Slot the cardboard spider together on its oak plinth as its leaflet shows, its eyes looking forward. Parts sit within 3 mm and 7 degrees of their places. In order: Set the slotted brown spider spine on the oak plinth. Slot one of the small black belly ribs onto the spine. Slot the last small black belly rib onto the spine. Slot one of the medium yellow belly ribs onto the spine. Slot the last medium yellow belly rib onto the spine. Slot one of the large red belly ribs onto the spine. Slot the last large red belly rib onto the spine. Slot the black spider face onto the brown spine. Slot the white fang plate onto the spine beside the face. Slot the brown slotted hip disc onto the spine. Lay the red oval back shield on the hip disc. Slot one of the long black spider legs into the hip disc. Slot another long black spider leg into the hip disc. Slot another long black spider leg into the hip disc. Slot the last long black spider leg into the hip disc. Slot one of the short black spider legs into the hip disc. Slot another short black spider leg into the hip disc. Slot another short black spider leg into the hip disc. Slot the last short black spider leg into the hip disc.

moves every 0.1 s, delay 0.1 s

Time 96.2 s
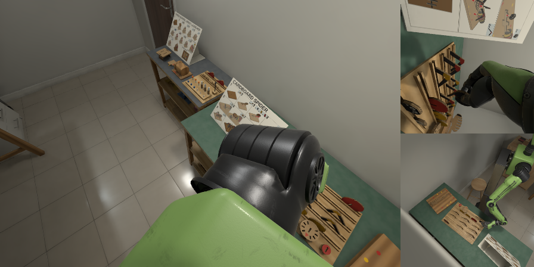C559 R589687310562545435574497568001t515537624i523554625m506552625r490543556e576614285 E448558

B500500482
B500500472
R501500499 B500500463
B500500455
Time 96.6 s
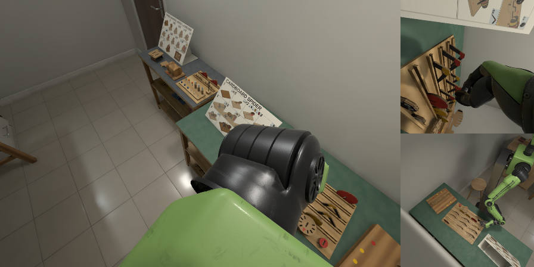C559 R589687310562545435574497568001t515537624i523554625m506552625r490543556e576614286 E448558

B500500446
R500500499t499511497i499496499 B500500440
B500500434
B500500428
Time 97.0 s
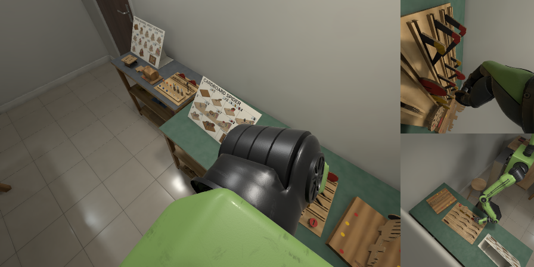C559 R589687310562545435574497568002t515536624i523554625m506552625r490543556e575614286 E448558

B500500425
R500500499 B500500421
B500500420
B500500418
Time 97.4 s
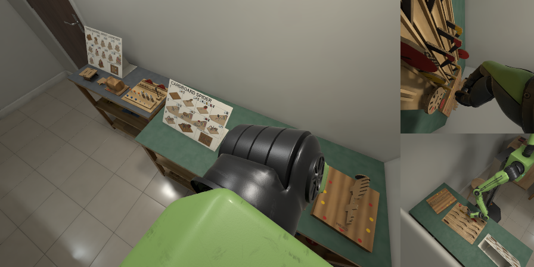C559 R589687310561545435574497568002t515536625i523554625m506552625r490543556e575614287 E448558

B500500418
B500500420
R500499500 B500500423
B500500427
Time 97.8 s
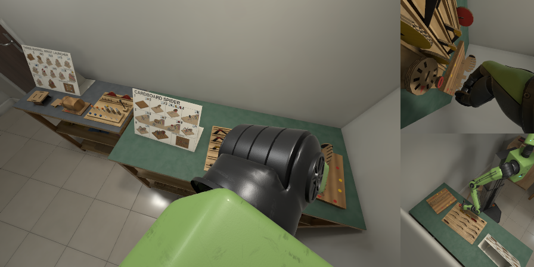C559 R589687310561545435574497568002t515536625i523554625m506552625r490543556e575614286 E448558

B500500432
B500500438
B500500444
B500500451
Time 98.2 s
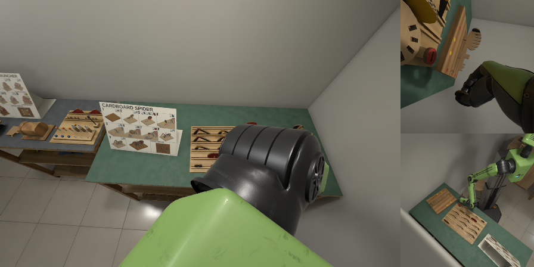C559 R589687310562545435574497568002t515536625i523554625m506552625r490543556e575614286 E448558

B500500460
B500500469
B500500478
R499499501 B500500488
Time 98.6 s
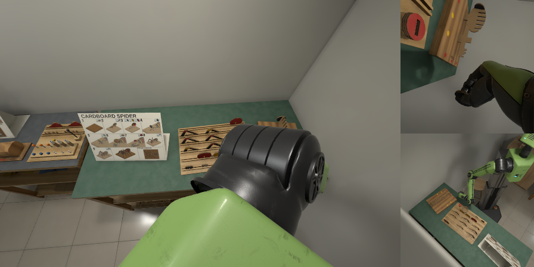C558 R589687310562545435574497568002t515536625i523554625m506552625r490543556e576614285 E448558

hold
R499500501
hold
hold
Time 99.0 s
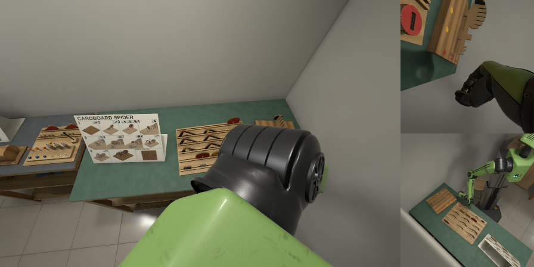C559 R589687310562545435574497568002t515536625i523554625m506552625r490543556e577614285 E448558

hold
R507498512500496501500
R514495525500491502500
R519493534500488503500
R521493538500486503500
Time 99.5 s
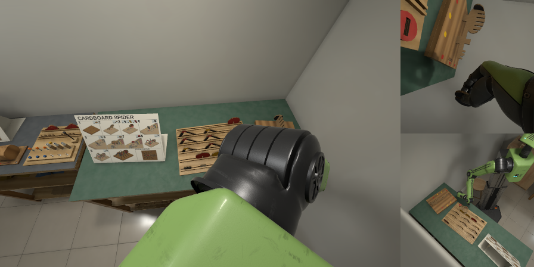C558 R593686316565545439569498572002t515536625i523554625m506552625r490543556e578612287 E448558

R521492541500484503500
R521490541500484503500
R520489541500483503500
R519489541499483502500
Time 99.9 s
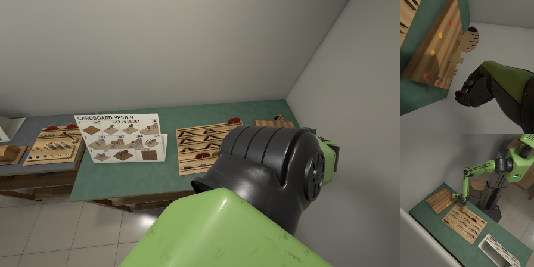C559 R602683334575548454552501586002t515536625i523554625m506552625r490543556e583603295 E448558

R518488542499483502500
R517487542499483502500
R516486542499483501500
R516485540498484501500
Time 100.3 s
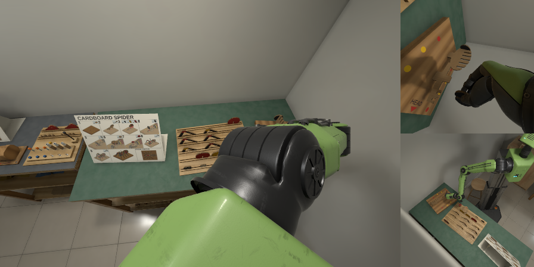C559 R610678353582550473528504596002t515536625i523554625m506552625r490543556e587593302 E448558

R513485537498485501500
R511485533498486501500
R508487527499489501500
R506490520499492501500
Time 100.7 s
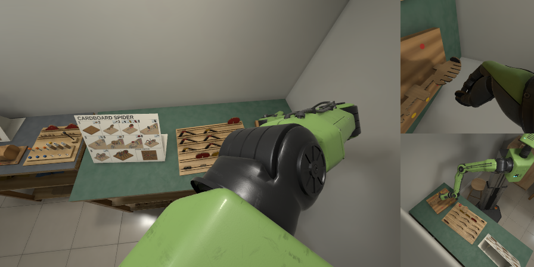C559 R616672370586551491506508600002t515536625i523554625m506552625r490543556e588584310 E448558

R503494511
R501497503500498500500
hold
hold
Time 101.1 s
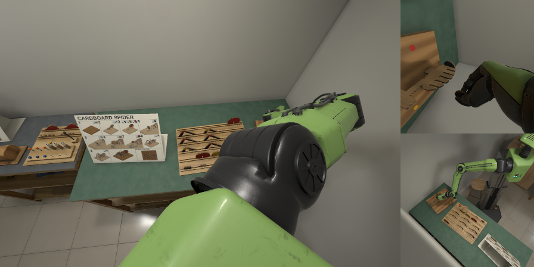C559 R618670375586551497498509600002t515536625i523554625m506552625r490543556e588580312 E448558

hold
hold
Rt498510496i500496498m499492495
R500500499
hold
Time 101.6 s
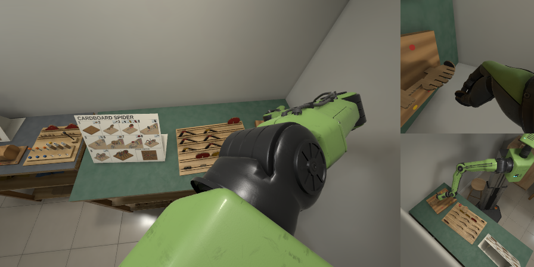C559 R618669375586551497498509600002t515536625i523554625m506552625r490543556e588580313 E448558

hold
R500500500
hold
R500502500
R500509500e500509500
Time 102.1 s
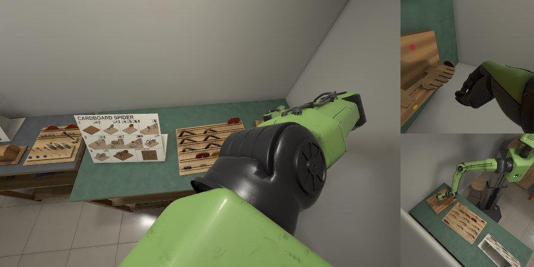C559 R618670375586551497498509600002t514536624i524554625m506551625r490543556e588580313 E448558

R500517499e500517501
R500523500e500523500
R500523500e500523500
R500519500e500519500
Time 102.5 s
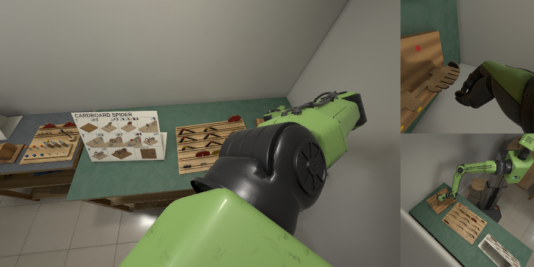C558 R618669375586551497498509600002t514536624i524554625m506551625r490543556e588579313 E448558

R500510500
Rt500511497i499498499m500493496
R499500499
hold
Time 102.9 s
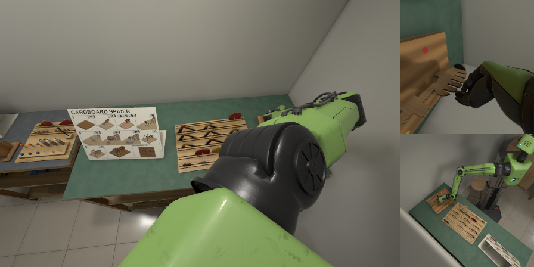C559 R618670375586551497498509600002t515536624i524554625m506551625r490543556e588580313 E448558

hold
hold
R500502501499500500500
R500504501498499500500
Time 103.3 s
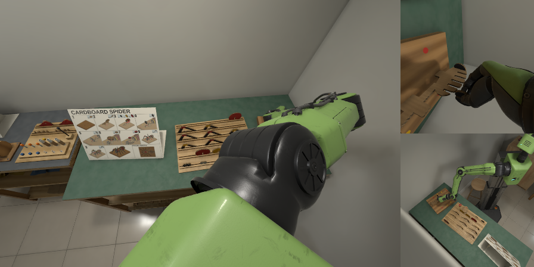C559 R618670375586551497498509600002t515536624i523555625m507552625r490543556e588580312 E448558

hold
hold
hold
R500502500e500503500
R500509500e500510500
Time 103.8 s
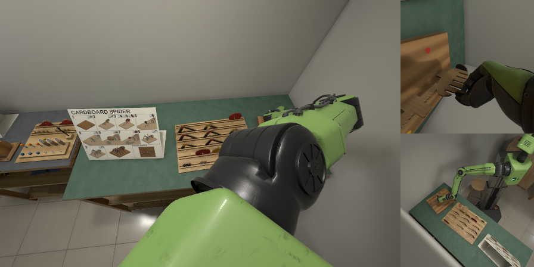C559 R618671375586551497497511599002t515536624i523555625m507552625r490543556e588581312 E448558

R500517500e500518500
R500521500e500522500
R500520500e500521500
R500514499e500515500
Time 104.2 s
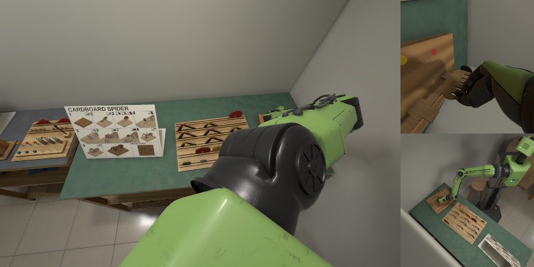C559 R618671376586551497497511599002t515536624i523555625m507552625r490543556e588581312 E448558

hold
hold
R499499500
hold
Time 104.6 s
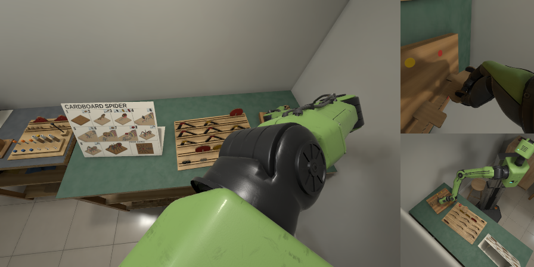C559 R618671375586551497497511599002t515536624i523555625m507552625r490543556e588581312 E448558

hold
hold
hold
R500501499
R500506500e500507500
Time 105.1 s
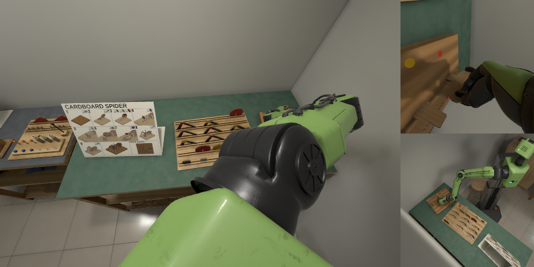C559 R618671375586551497497511599002t515536624i523555625m507552625r490543556e588581312 E448558

R500512500e500513500
R500513500e500514500
R500507500e500508500
hold
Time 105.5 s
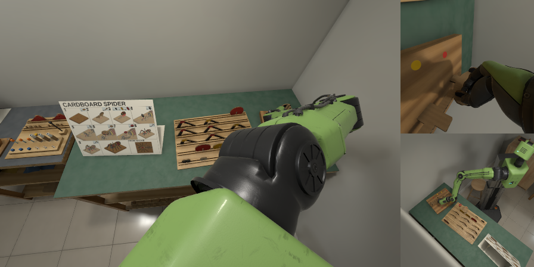C559 R618671376586551497497511599002t515536624i523555625m507552625r490543556e588581312 E448558

hold
Rt499506498i500498499m499495498
Rt500501500i500499500m500499500
Rt500499500i500501500m500501500
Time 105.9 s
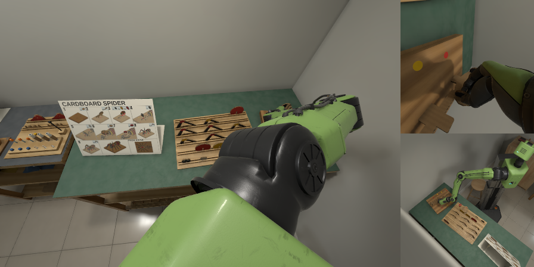C558 R618671376586551497497511599002t515536624i523555625m507552625r490543556e588581312 E448558

Rt500498500i500503500m500503500
Rt500497500i500504500m500504500
Rm500503500
Rt500499500m500505500r500499503
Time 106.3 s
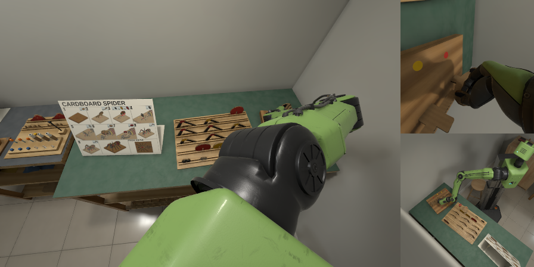C559 R618671376586551497497511599007t515534625i524557625m507555625r490543556e588581312 E448558

Ri500501500r500498506
Rt500501500i500501500r500497506
Rr500499506
Rm500501500r500500504
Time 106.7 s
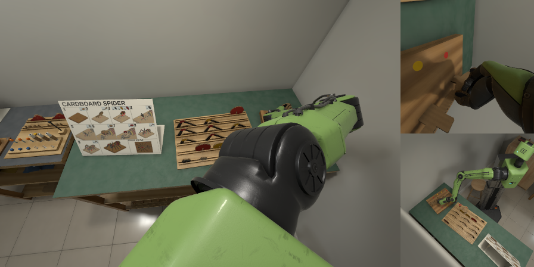C559 R618671376586551497497511599012t515533625i524559625m507559625r490540561e588581312 E448558

Rr500500503
Rr500500502
R500498499
R500493499i500501500e500494500
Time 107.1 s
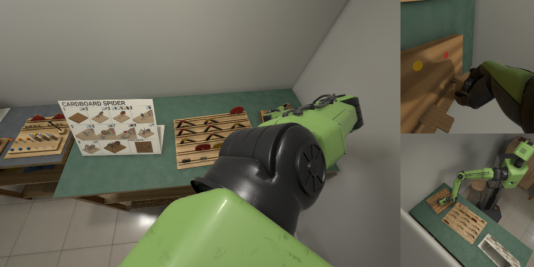C559 R618671376586551497497511599012t515533625i524560625m507560625r490540566e588581312 E448558

R500487500e500489500
R499485500e499487500
R499489500e500491500
hold
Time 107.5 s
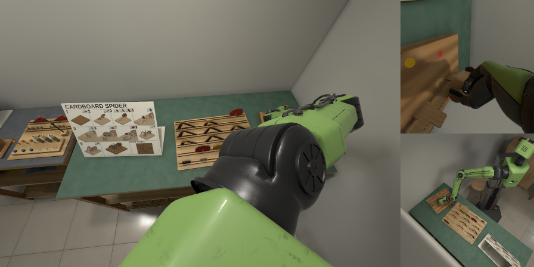C558 R618671376586551497497511599012t515533625i524561625m507560625r490540566e588582312 E448558

hold
hold
hold
hold
R484498497501500500500t500496499i500504500m500504500
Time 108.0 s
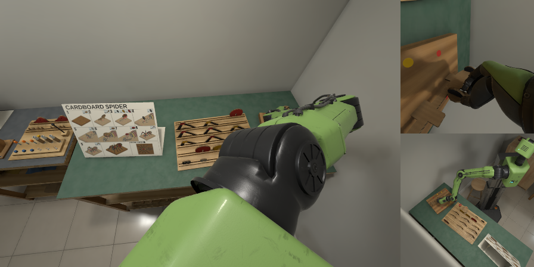C559 R618671375586551497497511599012t515533625i524561625m507560625r490540566e588581312 E448558

R468497494
R457495492502499501500t500497500
R452493490502499502500
R450491488502499503500
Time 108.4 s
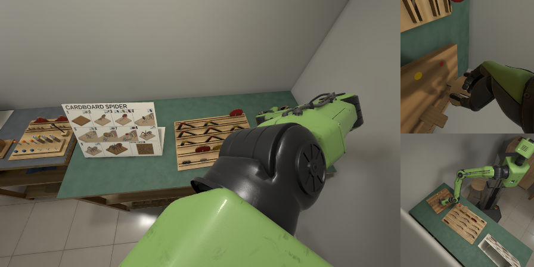C559 R607670373585552498497509600019t515530624i524564625m507564625r490540566e587580313 E448558

R451490487502499503500
R452487485502499503500
R453484484502499504500
R454482482502498504500
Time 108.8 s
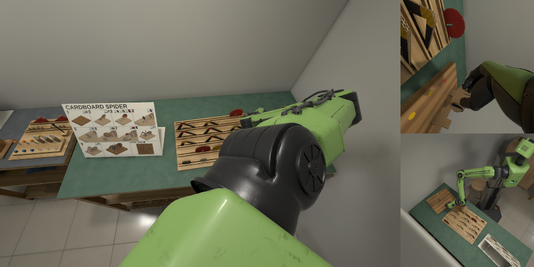C559 R585665368583556502494505600020t515530624i524564625m507564625r490540566e587579315 E448558

R456480481502498504500
R457478480502498505500
R459476480502497506500
R461474479502497506500
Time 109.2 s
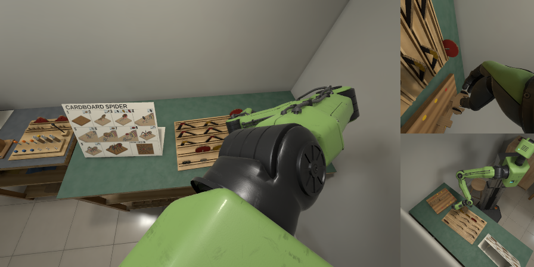C559 R565656360579562506491501600020t515530624i524564625m507564625r490540566e585578317 E448558

R463472478502497506500
R467473479502497506500
R472475481501497506500
R478479484501498505500
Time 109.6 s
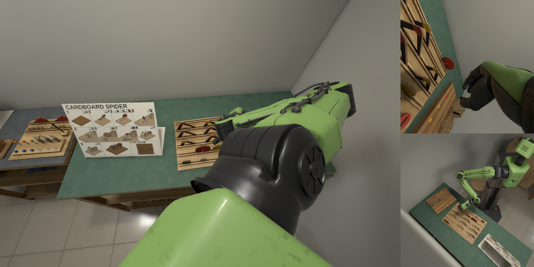C559 R549645351572568513486497599020t515530624i524564625m507564625r490540566e584577319 E448558

R484483488501498504500
R491491494
R497497498
hold
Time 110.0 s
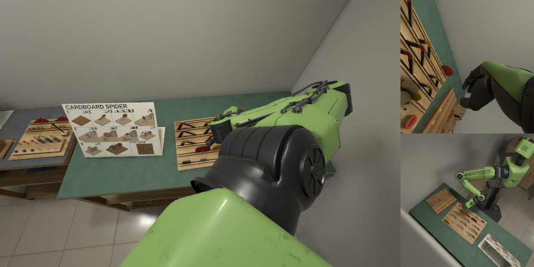C558 R542638346567573516483495598020t515530624i524564625m507564625r490540566e583578320 E448558

hold
hold
R500503500e500504500
R500509500e500510500
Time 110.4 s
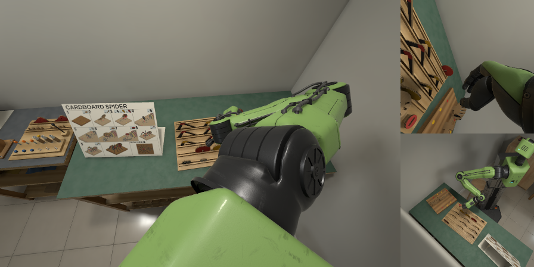C558 R542638346567573515483495598020t515530624i524564625m507564625r490540566e583578320 E448558

R500516500e500516500
R499522500e500521499
R499526500e501524498
R499527499e501524498
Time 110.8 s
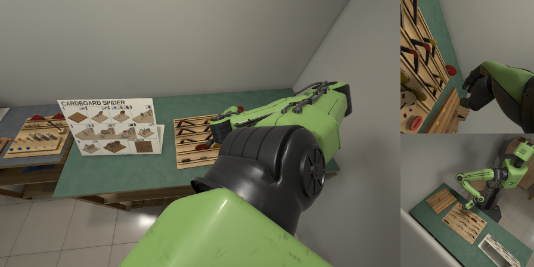C559 R542638346567573515483495598020t515530624i524564625m507564625r490540566e583577320 E448558

R499526499e501523498
R499524499e501523499
R499523499e500522500
R499523499e500522500
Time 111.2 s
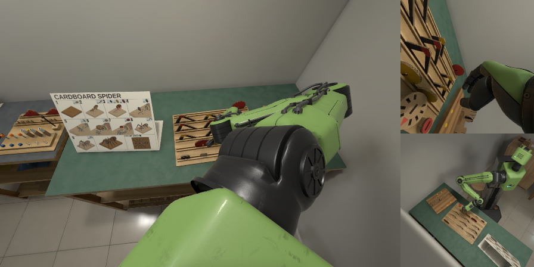C559 R542639346567573515483495598020t515530624i524564625m507564625r490540566e583577320 E448558

R499523499e500523499
R499524499e500523499
R499524499e500523499
R499522499e500522500
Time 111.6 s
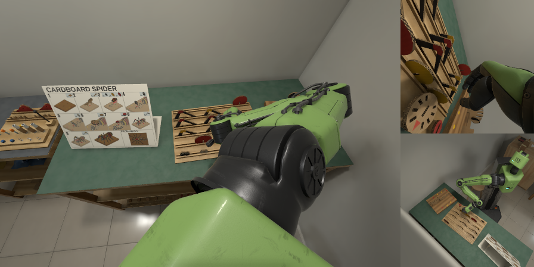C559 R542639346567573515483496598020t515530624i524564625m507564625r490540566e583577320 E448558

R499520500e500522501
R499516500e499520502
R499510499e499512501
Re500504500
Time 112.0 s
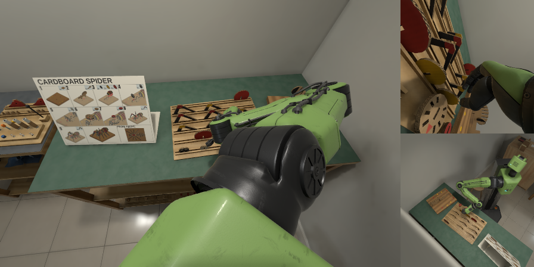C559 R542638346567572515483495598020t515530624i524564625m507564625r490540566e583577320 E448558

hold
hold
hold
R501511502498501502500
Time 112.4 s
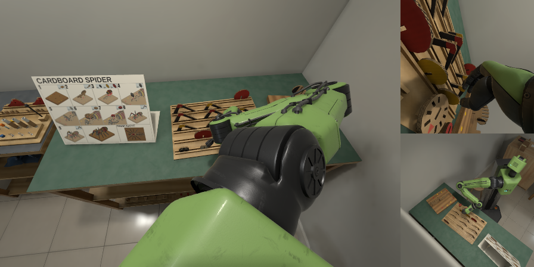C558 R542637346567572516483495598020t515530624i524564625m507564625r490540566e583578320 E448558

R501521503496502503500
R501522502496502503500
R501517501497501503500
R500509500
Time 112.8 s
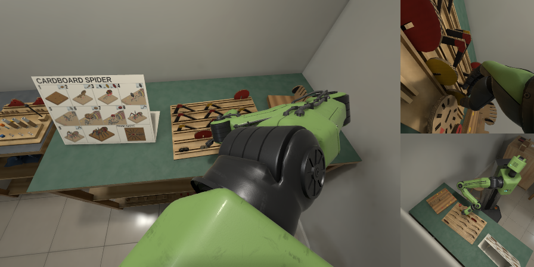C559 R542645347565575510486499599020t515530624i524564625m507564625r490540566e584582316 E448558

hold
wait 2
R500500500t500506500i500496500m500495500
hold
Rt500506500i500496500m500495500
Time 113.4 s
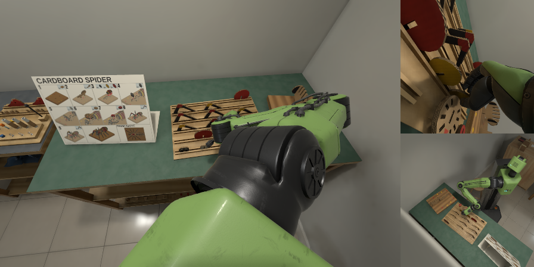C559 R542647347564576510486499599018t515531625i524564625m507563625r490540566e584583315 E448558

Rt500505500i500496500m500495500
Rt500505500i500496500m500495500
Rt500505500i500496500m500495500
Rt500500499i500496500m499499500
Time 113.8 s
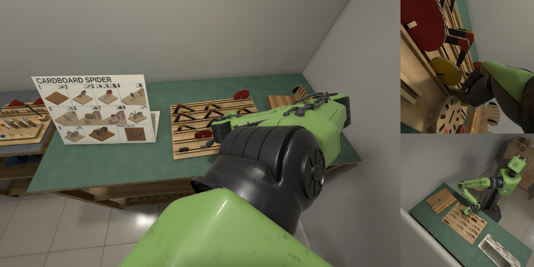C559 R542647347564576510486499599005t515537625i524558625m507557626r490540566e584583316 E448558

Rt500500499i500496500
Rt500504499i499500500m499498499
Rt501510498i499499499m500496498r500500499
Rt501514496i499498498m500494497r500500497
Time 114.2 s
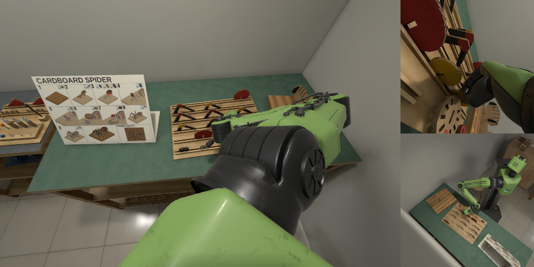C559 R542647347564576510486499599004t515537625i524555626m506556626r490540566e584583315 E448558

Rt501514495i499495498m500493497
Rt501513496r500500497
Rm499492497r500500497
hold
Rr500500497
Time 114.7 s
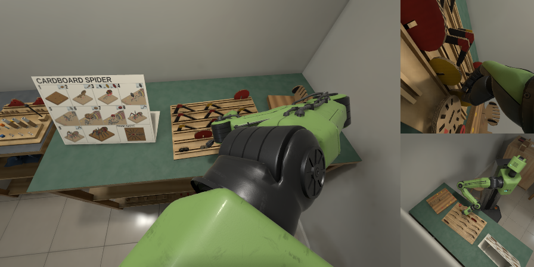C559 R542647347564576510486499599001t515539625i523556625m506556626r490540562e584583316 E448558

hold
Rr500501497
hold
R500498500
R500493500r500501498e500492500
R500485500e500485499
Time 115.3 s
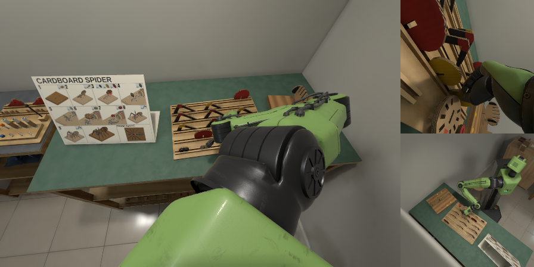C559 R542646347564576510485499599001t515539625i523556625m506556626r490541558e584583316 E448558

R500478500e500479500
R500473500e500476502
R500473500e499475502
R500475500e500476501
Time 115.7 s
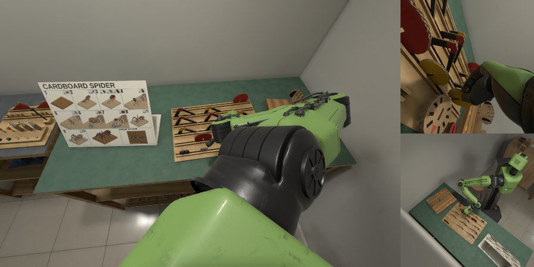C558 R542646347564576510485499599001t515539625i523556625m506555626r490542556e584583316 E448558

R501477500e500477501
R501478500499500501500e500478500
R501477501e500478500
R500477501e500478500
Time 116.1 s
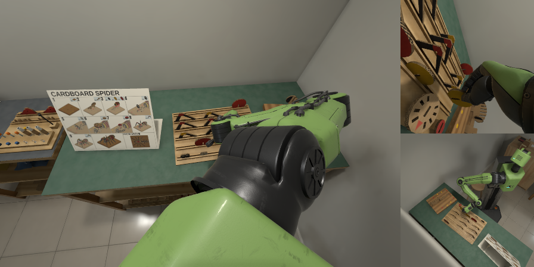C559 R542646347564576510485499599001t515539625i523556625m506555626r490542556e584583316 E448558

R500479500e500479499
R501484500e501481498
R501492500
hold
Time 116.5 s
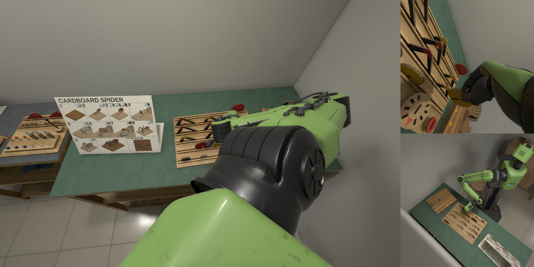C558 R542647347564576510486499599001t515539625i523556625m506555626r490542556e585583316 E448558

hold
hold
hold
hold
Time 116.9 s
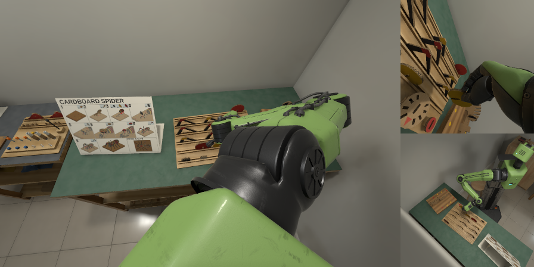C559 R542647347564576510485499599001t515539625i523556625m506555626r490542556e584583315 E448558

R500496500e500497499
R500489500e500490499
R500481500e500482500
R500478500e500478500
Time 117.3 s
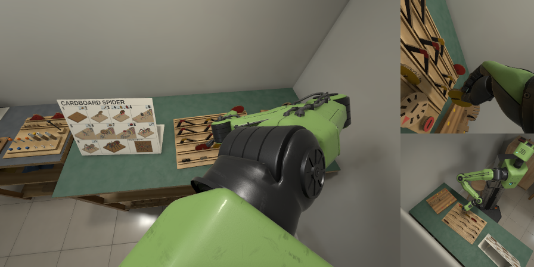C559 R542647347564577510486500599001t515539625i523556625m506555626r490542556e584584315 E448558

R500479500e500479500
R500485500e500485500
R500493500
hold
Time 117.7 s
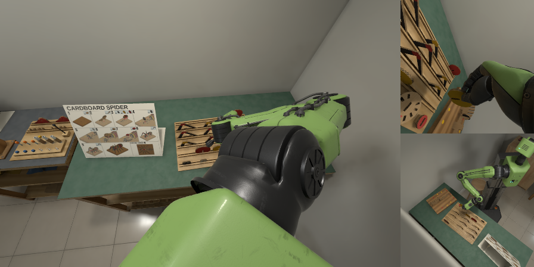C558 R542647347564577510485499599001t515539625i523556625m506555626r490542556e585583316 E448558

hold
hold
hold
B500500495
B500500485
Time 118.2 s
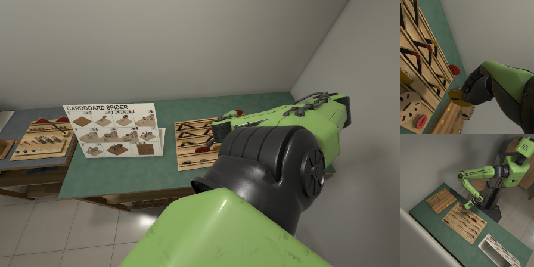C559 R542647347564576510485499599001t515539625i523556625m506555626r490542556e584583316 E448558

B500500470
R501500499 B500500456
R502500499 B500500445
B500500436
